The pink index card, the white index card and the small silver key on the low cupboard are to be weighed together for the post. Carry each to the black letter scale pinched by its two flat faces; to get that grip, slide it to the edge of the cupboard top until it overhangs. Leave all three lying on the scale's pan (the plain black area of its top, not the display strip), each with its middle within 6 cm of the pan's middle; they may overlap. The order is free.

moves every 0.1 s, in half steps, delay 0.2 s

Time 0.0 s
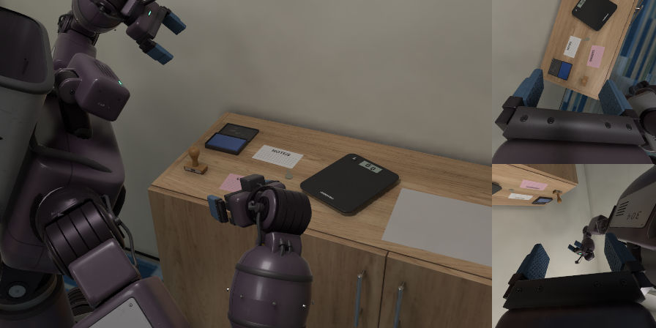C535 R487671468457543580412497453094e483717381 L450645585567573509475534409094e376655642

hold
R498492500e498488494 L496490498500500498500e477480494
R496472498502500498500e491462487 L492472497502500498500e465460489
R492452497502500496500e484436481 L488452495502500496500e465444487
R494444497e480424482 L492442497e471438488
R498448500e481426484 L500448502e471434486
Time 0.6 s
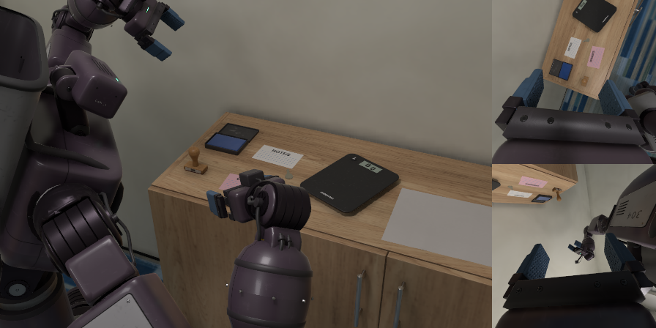C535 R487668468457542580412498453094e483714379 L449642585568573510476535409094e373651641

R504458502e479434486 L506458503500500502500e471434486
R506470501e475444488 L508472503e469438487
R508488501498500502500e473458488 L508488503498500504500e475454490
R506504501e483480489 L506504503
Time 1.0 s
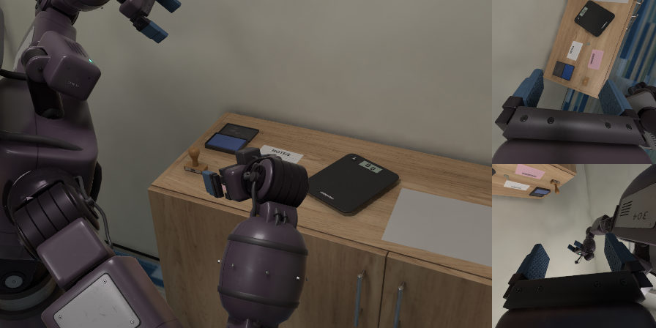C535 R486656468457543580412499453094e479698376 L449630584569572510476535410094e366637638

hold
hold
R498494500500500500500
R496494498 L496494498
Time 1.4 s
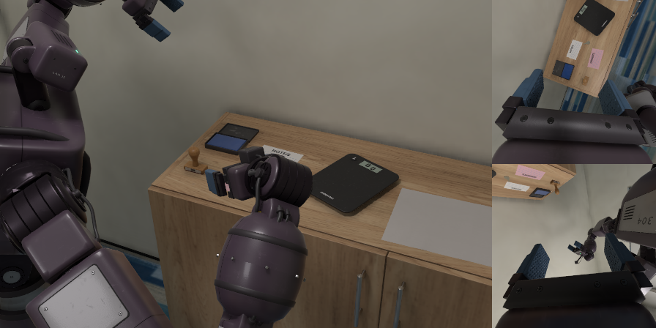C535 R487657469457543579412497453094e475693374 L450630585567574509475534409094e363632637

hold
L506504503
L507508509
L509512515498498502500e512520505
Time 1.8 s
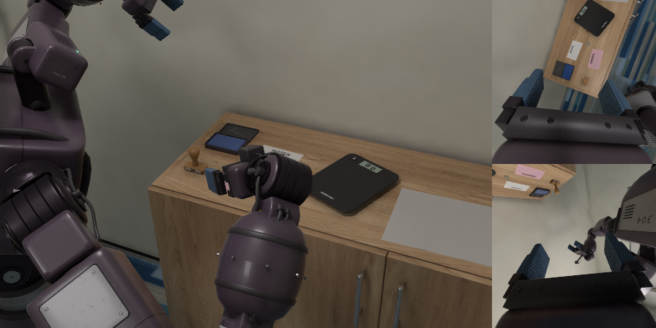C535 R487656468457543579412497453094e476693374 L450630585567573509475534409094e363631637

L518520521498498504500e515522509
L524528524499498506500e518526504
L526534526499498506500e521534506
L530540528499498508500e529540508
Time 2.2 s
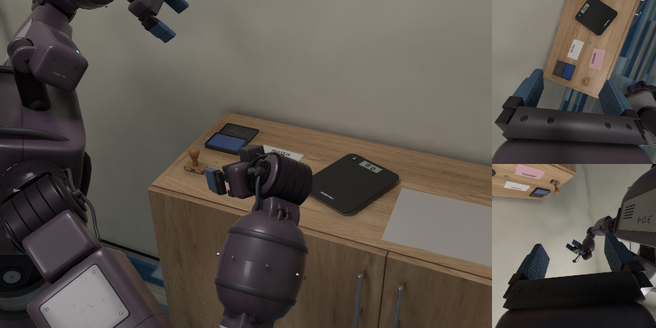C535 R487656469457543579412497453094e476693374 L452632588566574509475533409094e365635638

L536550527499500510500e531544507
L542558525499502512500e539548505
L542566521499502512500e540550503
L545572514501504514500e548550500
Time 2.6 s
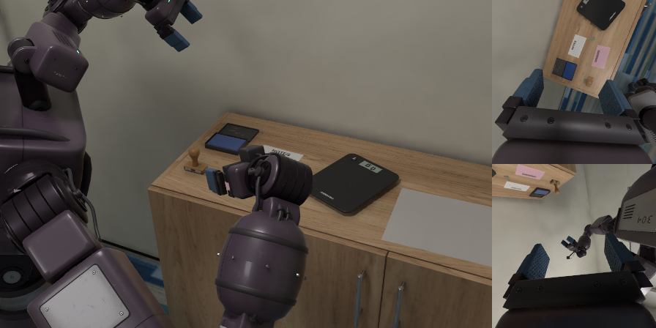C535 R488656469457543579412497453094e476693374 L460643594560579509474530408094e371643639

R500500500 L549580508503506516500e552550498
L550582500505506518500e558550495
L548586492507508517500e559548491
L547586484507512517500
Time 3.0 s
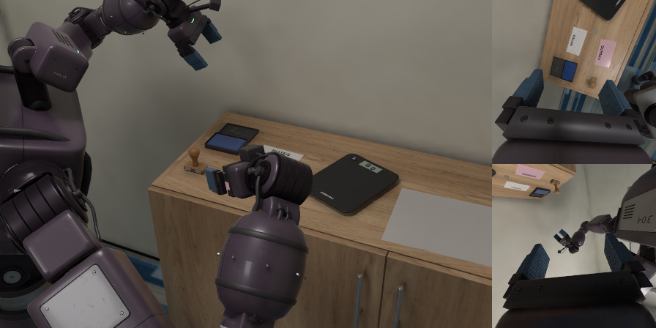C535 R487656468457543579412497453094e476693374 L470658596552585508467528410094e380653639

L544586476510514519500
L542584470512514519500
L539580465513514517500
L535574463513516515500e558528479
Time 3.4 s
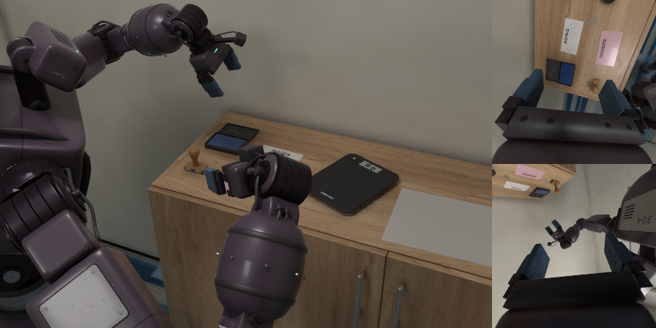C535 R487656468457543579412497453094e476693374 L480676593540591510456529415094e393663637

L529568463515516515500e554520479
L525562464515516513500e551518480
L521554464513516513500e547518480
L517544468513514511500e541514481
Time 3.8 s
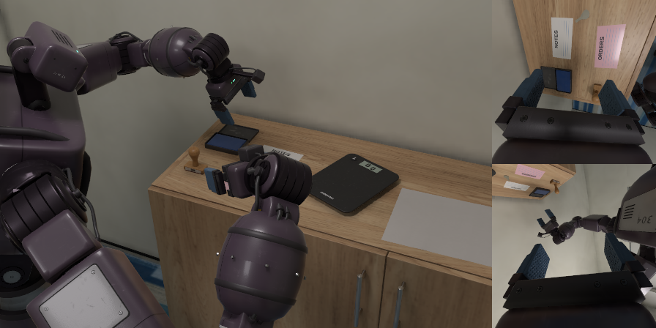C535 R487656468457543579412497453094e476693374 L487692585531594516443531424094e406669632

L514536475511512507500e535508483
L508530479508510505500e527506486
L507522483506506505500e521506488
L505514490504504504500
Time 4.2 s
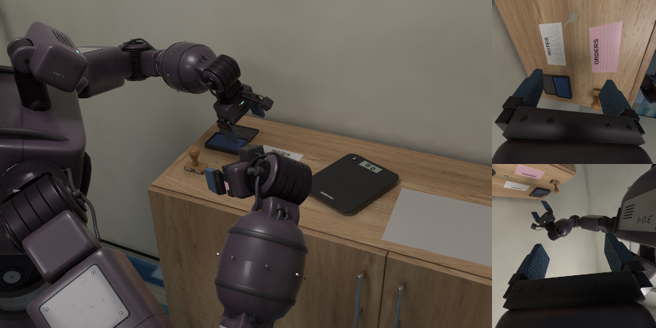C535 R487656468457543579412497453094e476693374 L490701579526594521434534433094e415672628

hold
L500502498
hold
hold
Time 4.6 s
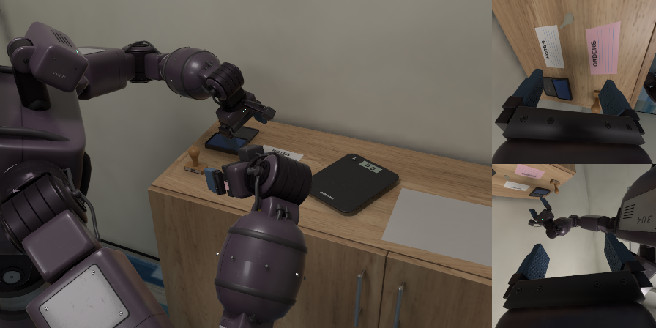C535 R487656468457543579412497453094e476693374 L491703577525594523431534436094e418673626

R500504504500500498460 L500506500500500500460
R498528520503500484460 L500542500500500500460
R497554538506500469460 L500584500500500500460
R496568550507500461500 L498608502
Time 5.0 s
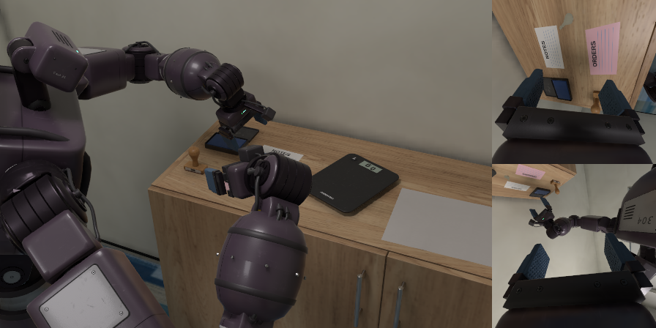C535 R487657469457543579412499453094e476693374 L491705577525594523432534436094e418673626

R496568552507500459460 L500600502502500500460
R496568550507500459465 L498562500502500500460
R496568548507500461500 L498522500500500498460
R496568548507500461500 L500500500500500498461
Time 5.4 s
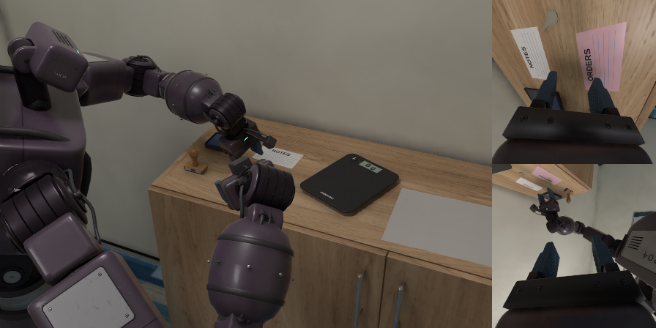C535 R487670479470550582415525454049e474700378 L491725577524594524431534436047e415682624

R496568550507500459500
R498568550507502459500
R496568550507502461500
R496568548507500461500
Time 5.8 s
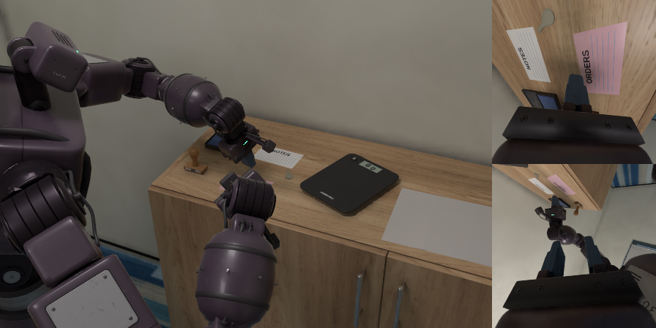C535 R486685490485552584426551455036e470708383 L491726577525594524432535436000e414683624

R496566548507500459500
R498566550507500459500e460546529
R496566550507500461500
R496568550507500461500
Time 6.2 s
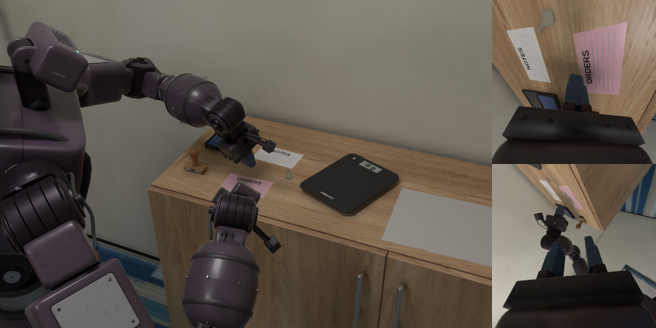C535 R485698501500550587444572459036e464716387 L491726577525594524432535436000e414683624

R496568548507500461500
R496566548507500461500
R496566547509502461500
R495568541513502463500
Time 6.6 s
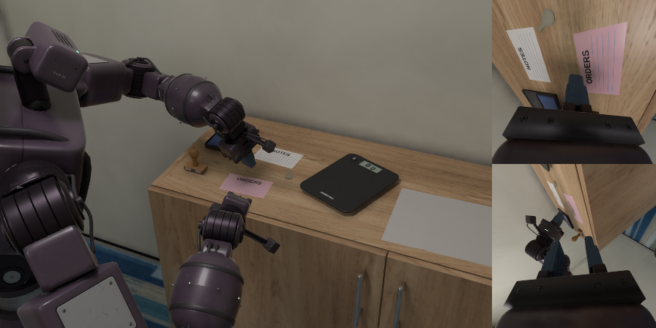C535 R485712511513543589467587463036e455725393 L491726577525594524432535436000e414683624

R495568533519502466500
R493564517528500474500
R494558502533500481500
R497552490537500485500
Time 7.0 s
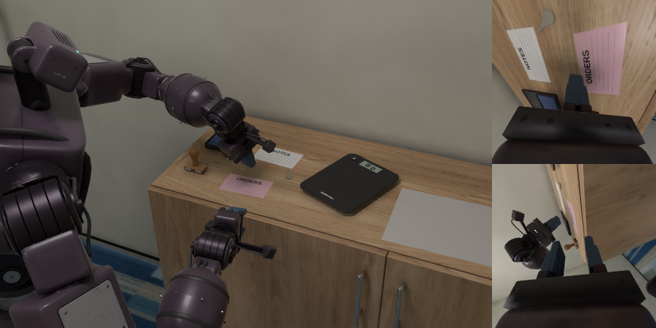C535 R484726520524528593490596474036e445731397 L491726577525594524432535436000e414683624

R497546486535502489500
R499528488524502494500
R500510494
hold
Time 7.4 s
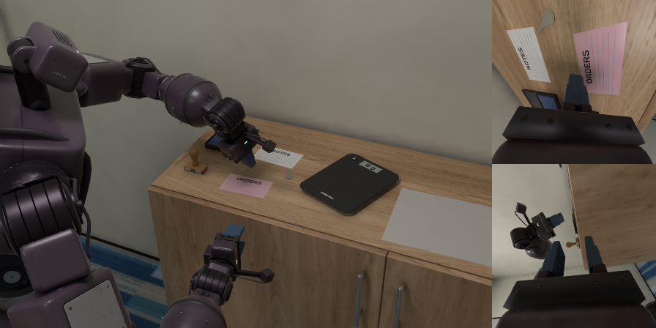C535 R483736518526502597500600498036e444729391 L491726577525594524432535436000e414683624

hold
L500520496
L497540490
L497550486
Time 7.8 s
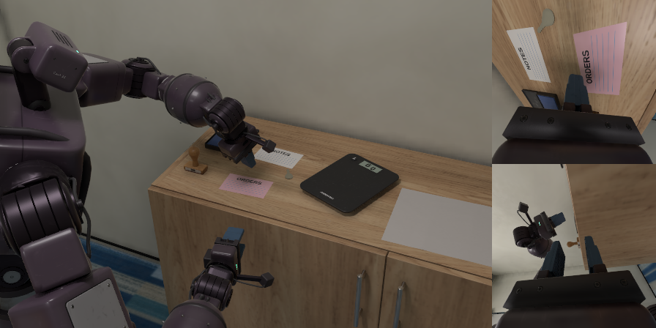C535 R483736517526500597500600500036e445728390 L491726577525594524432535436000e414683624

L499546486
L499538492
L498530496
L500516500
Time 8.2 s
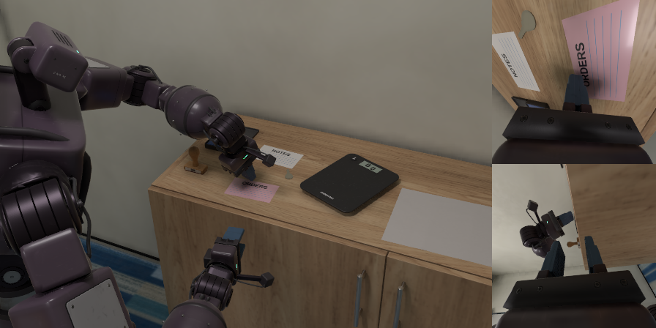C535 R483736518526500597500600500036e445728390 L490736574525594524432535436000e414688622

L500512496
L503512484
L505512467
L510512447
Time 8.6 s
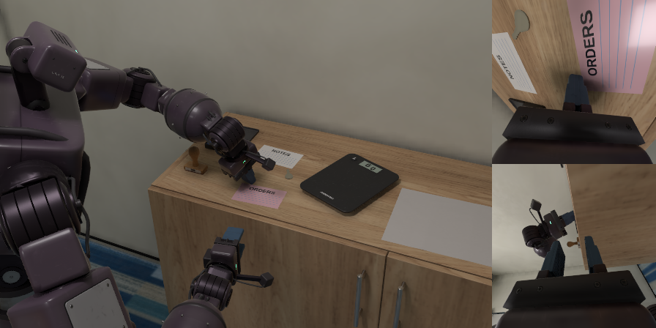C535 R483736517526500597500600500036e445728390 L490737574526594524432535436000e414689621

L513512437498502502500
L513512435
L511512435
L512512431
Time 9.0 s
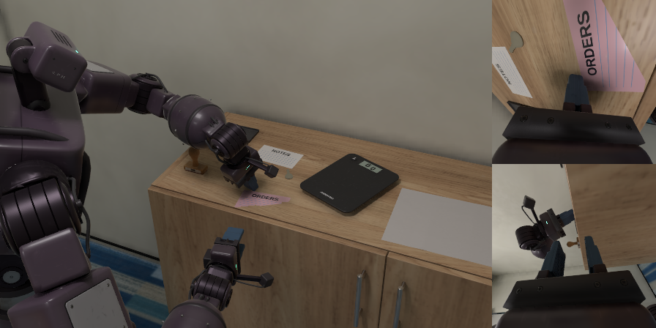C535 R483736517526500597500600500036e445728390 L492737566526594524432535436000e419692617

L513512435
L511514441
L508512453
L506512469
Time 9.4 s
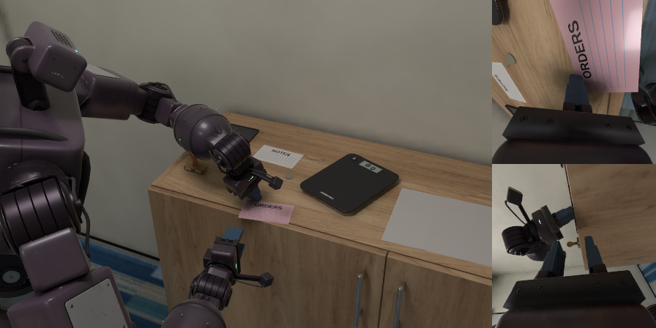C535 R483736518526500597500600500036e445728390 L494737554525594524432535436000e426695610

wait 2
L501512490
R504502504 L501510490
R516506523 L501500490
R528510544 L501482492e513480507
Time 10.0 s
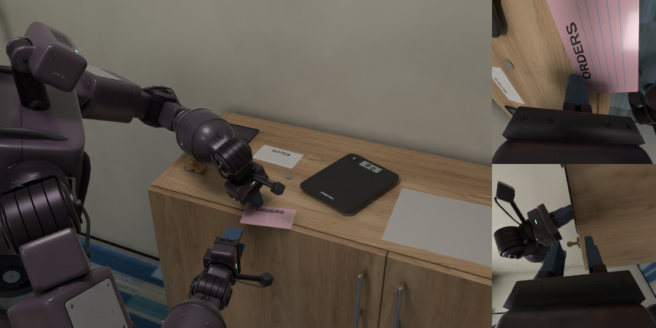C535 R483736518526500597500600500036e445728390 L495737549525594525432535436000e430697606

R526508550 L509452507498504500500e520450520
R516502545 L516428521498510500500
R509500539 L518442523500520502500
R509504535 L518470521500532504500
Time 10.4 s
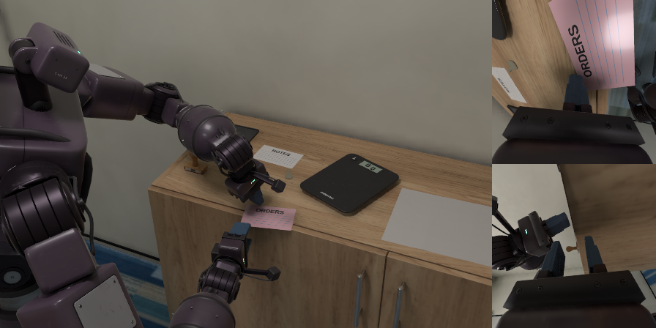C535 R487738525526500597500600500036e449730397 L496733549525594524431535436000e432692608

R506504524 L518488521502536504500
L516492519502538504500
L513496515502538504500
L513500515500538504500
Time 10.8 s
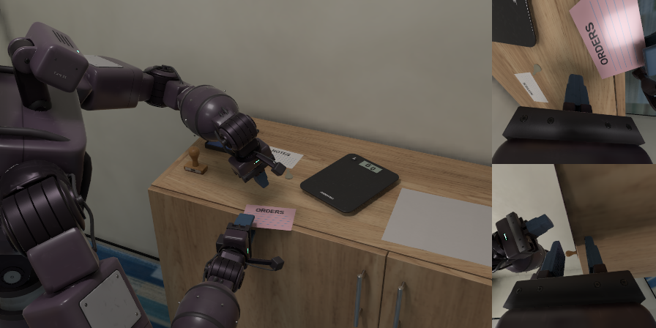C535 R489738532526500597500600500036e451731404 L499724553528594519419534452000e432684613

L513504517500538504500
L511504515500538504500
L511502515500538504500
L511502515500538504500
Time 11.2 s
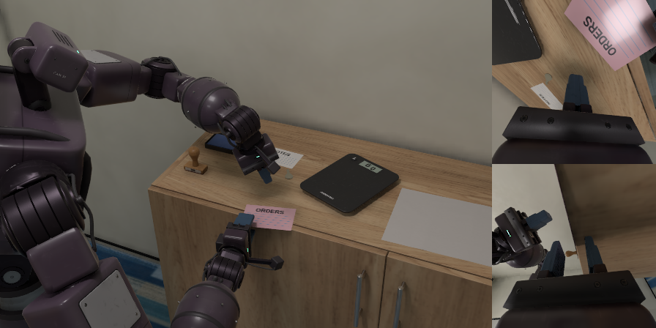C535 R489738532526500597500600500036e451731405 L502724556529595512408531476000e431679616

L513504515502538502500
L513504513502538502500
L511504513500538504500
L511502515500538504500
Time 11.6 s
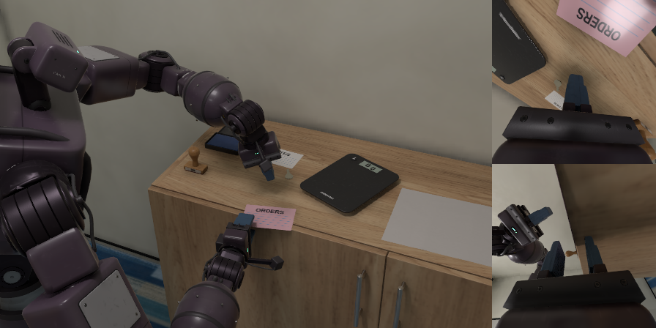C535 R489738532526500597500600500036e451731405 L505724560529595504404529503000e429676619

L511502517502538504500
L511502515502538504500
L511504515500538504500
L511504515500538502500
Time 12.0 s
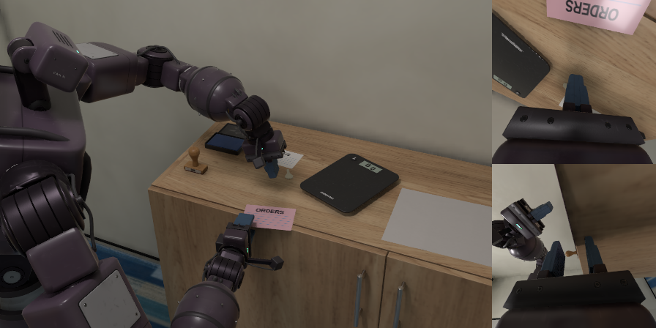C535 R489738532526500597500600500036e451731405 L507725563527596497408526530000e429673620

L511504515502538502500
L509502515502538504500
L511502515502538504500
L511502515500538504500
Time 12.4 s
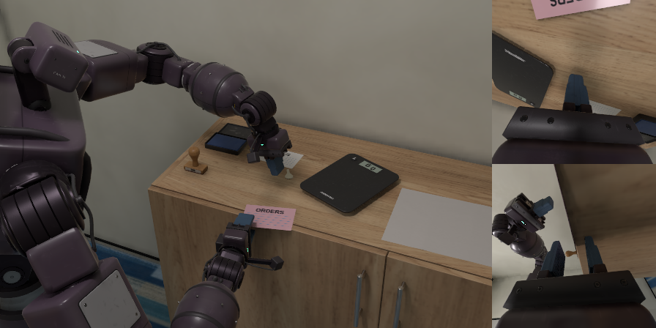C535 R489738532526500597500600500036e451731405 L509725565524597492418525551000e429671621

L511504515500538504500
L509502515502538504500
L509502515502538504500
L511502515500538504500
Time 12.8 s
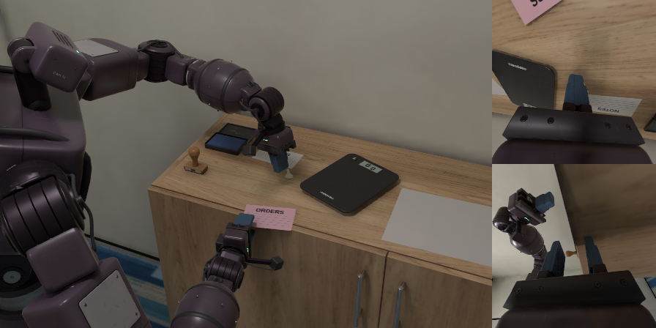C535 R489738532526500597500600500036e451731405 L512726568518597487435522572000e430670620

L511504517500538504500
L509504517502538502500
L509502515502538502500
L509502515502538504500
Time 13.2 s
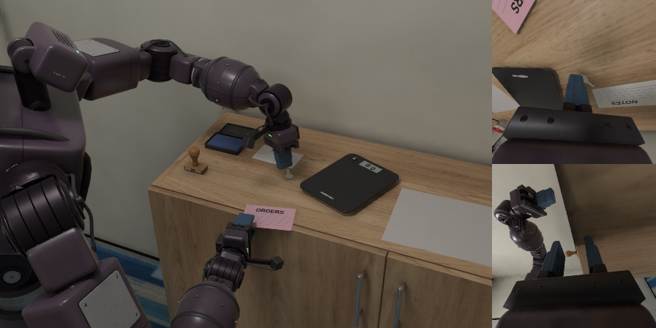C535 R489738532526500597500600500036e451731405 L514726572510598483460520589000e433669619

L509504517502536504500
L509504515502534504500
L507502509500522502500
hold
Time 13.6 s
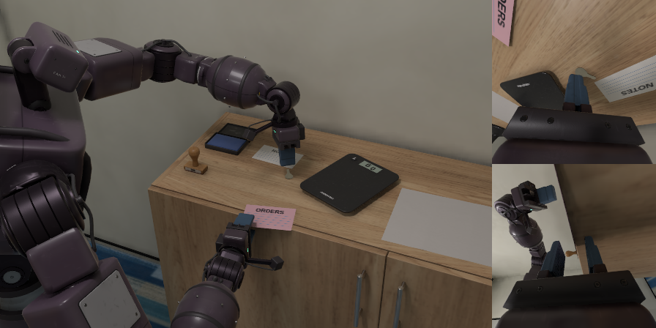C535 R489738532526500597500600500036e451731405 L516727575504598482482518597000e435668617

L500500502500502500500
hold
L500500500
R500500502
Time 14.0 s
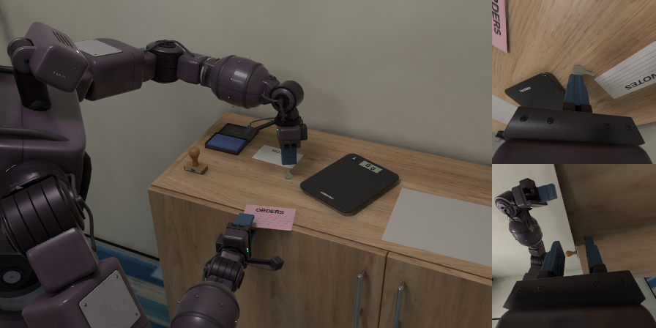C535 R489738532526500597500600500036e451731405 L517727577501598482495518598000e437668616

R503500510
R505500516500500500464
R503500512
hold
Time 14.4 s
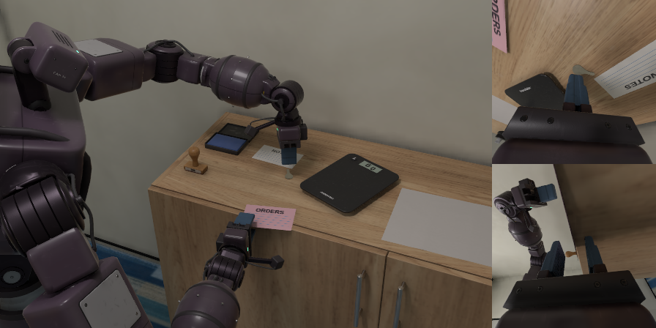C535 R489738533526500597500600500036e451732405 L517727577501598482495518598000e437668616

hold
hold
hold
hold
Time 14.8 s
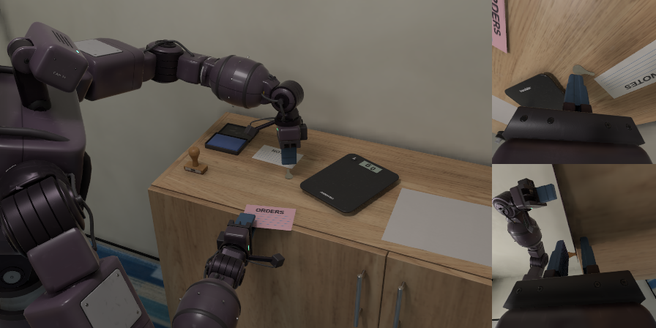C535 R489738534526500597500600500016e451732407 L517727577501598482495518598000e437668616

hold
R500498500
R500478502490500503500
R500456502480500506500
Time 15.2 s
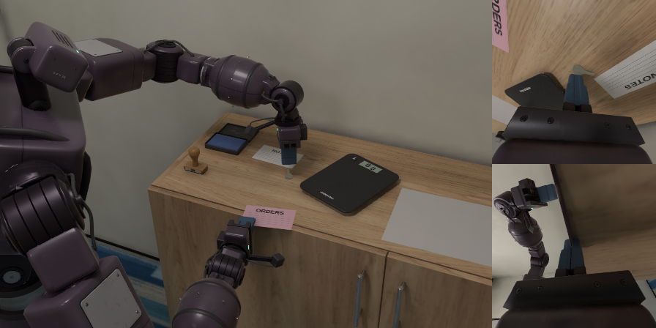C535 R489737534526500597500600500000e451732407 L517727577501598482495518598000e437668616

R500440500476500506500
R500444498478500506500
R502464500486500503500
hold
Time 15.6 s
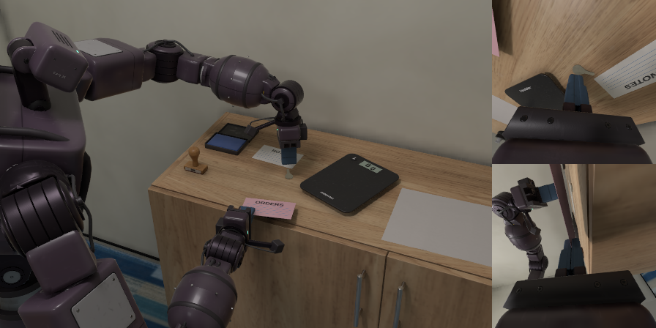C535 R489730534526511596497599489000e447734409 L517727577501598482495518598000e437668616

hold
hold
R534488517490500503500e542486523
R571478536478500506500
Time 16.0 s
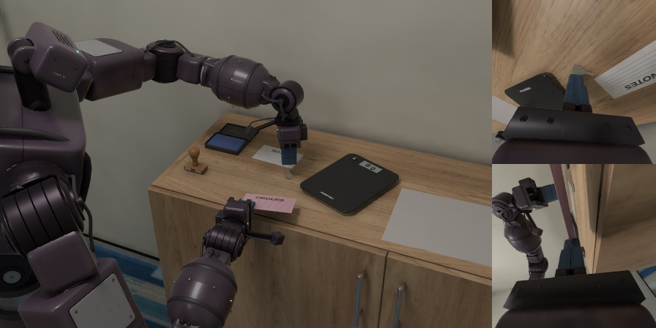C535 R490725534525518595496598483000e446735411 L517727577501598482495518598000e437668616

R592470545472500506500
R588474543472500506500
R588472541472500506500
R588478543470500506500
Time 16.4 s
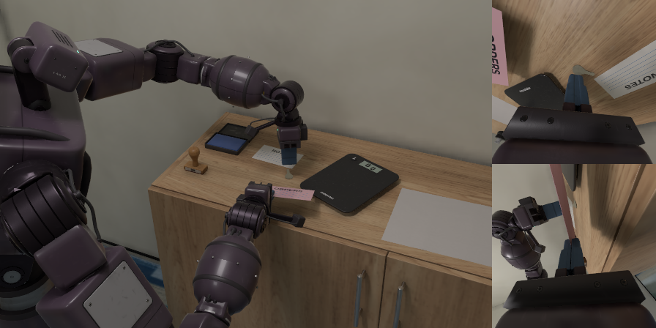C535 R504721541524532592492595469000e459730419 L517727577501598482495518598000e437668616

R590482543470500506500
R590486543472500506500e572432570
R588488543472500506500e562428575
R584494543472500506500e555428578
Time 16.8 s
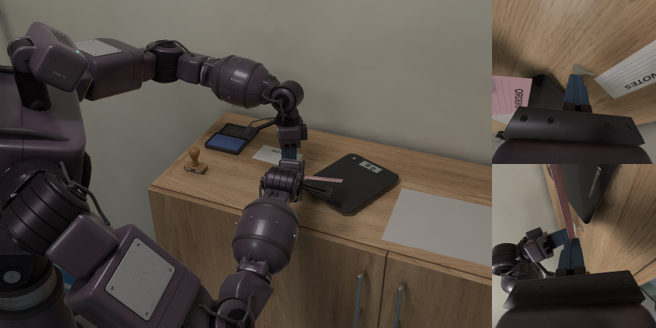C535 R522717550522551583488586450000e479717432 L517727577501598482495518598000e437668616

R568510543478500504500
R545532536486500503500
R522540526494500500500
R509536513498500498520
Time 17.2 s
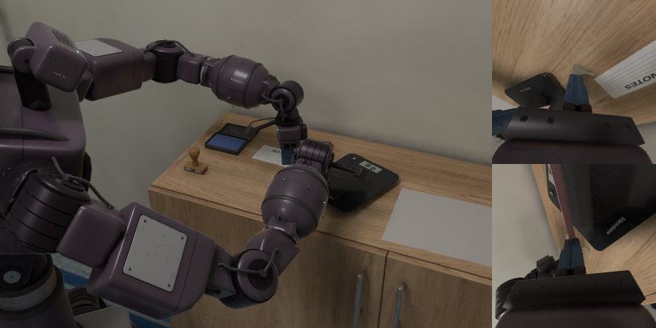C535 R537717558519565574485576437000e490703448 L517727577501598482495518598000e437668616

R500524504
hold
hold
hold
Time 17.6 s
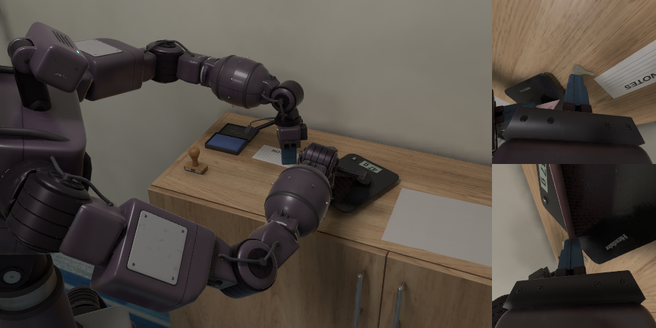C535 R540724562519567572485574435000e490701453 L517727577501598482495518598000e437668616

hold
hold
R497508490
R494516478
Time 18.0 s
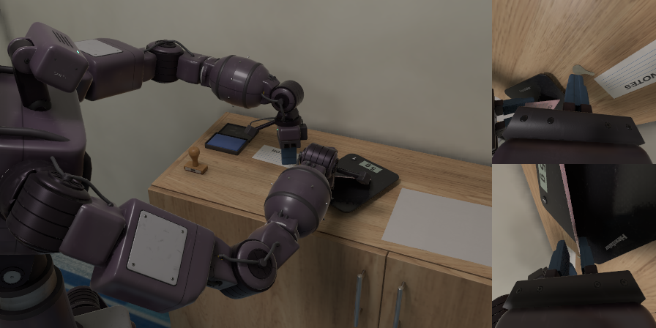C535 R540724562519567572486574435020e490702453 L517727577501598482495518598000e437668616

R494520472
R494518472
R494516472
R494508470
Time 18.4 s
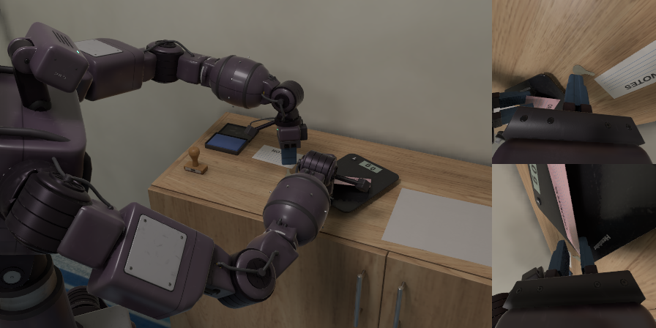C535 R539726558519567572485574435020e489704449 L517727577501598482495518598000e437668616

R493482466
R491458465e503500466
R496466474
hold
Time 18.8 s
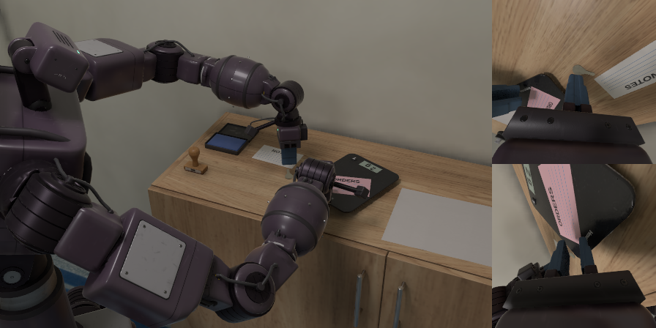C535 R538725551519567572486574435020e489706442 L517727577501598482495518598000e437668616

hold
R500500502
R494496497502500500516 L500502500
R466500473508504499500 L500530498
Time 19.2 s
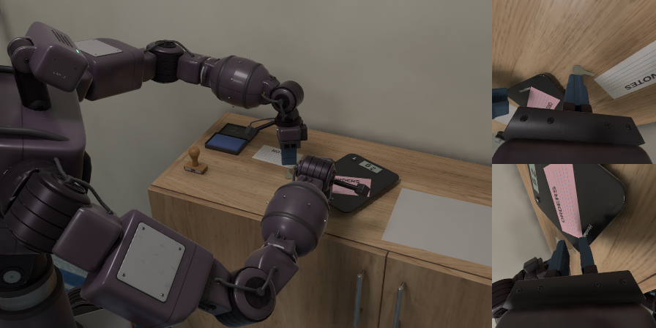C535 R537723549519567572485574435020e489706440 L517728577501598482495518598000e437668616

R435508445516506497500 L500562498
R420512430520506494500e436570407 L500560496
R418506431522506494500e426566410 L500534500
R414504431522506494500e419558414 L500514502
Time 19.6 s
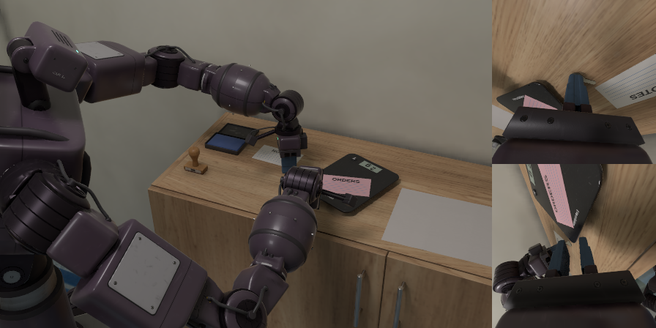C535 R530723543522563575485578439020e485711431 L517734577500598482495518598000e437671614

R414506431522506494500e411552415 L498508500
R418510431522506494500e403548418 L500508498500486500500
R418510433522506494500e395542420 L500508498498470500500
R424516434528504494500e391534421 L500508496498462500500
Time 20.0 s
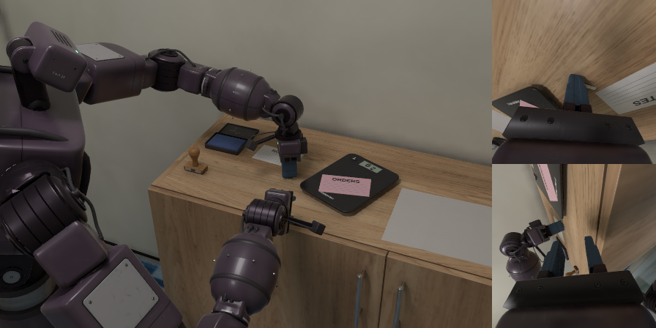C535 R511724527529548583486588454036e468724413 L517737577501598482494518598000e437673613

R435524441533504491500e393522425 L500508494496462500500
R454536458535502489500 L500508494496462500500
R474538474537500485500 L500508494496462500500
R488544481537500485500 L500508494498462500500
